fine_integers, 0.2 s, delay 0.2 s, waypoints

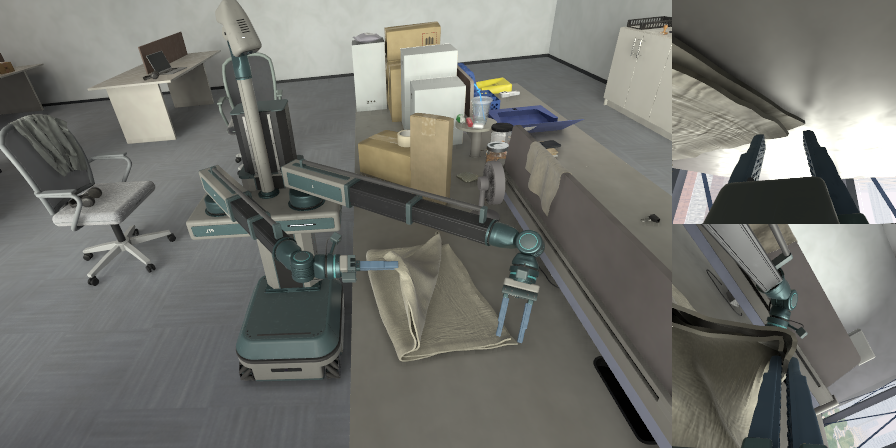R 606 474 185, 0 100 -5, 62 4 79, 5. L 712 753 28, 63 -32 -71, 39 92 -7, 39. Camera 1442 432 848, -84 -9 -53, -5 99 -10
60637,47438,18549,-6499,-18921,-17961,465,71190,75308,2776,4399,23375,-2812,3879

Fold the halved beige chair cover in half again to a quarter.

60681,47401,18552,-6478,-18883,-18017,0,71039,74871,2176,4487,23716,-2667,1478
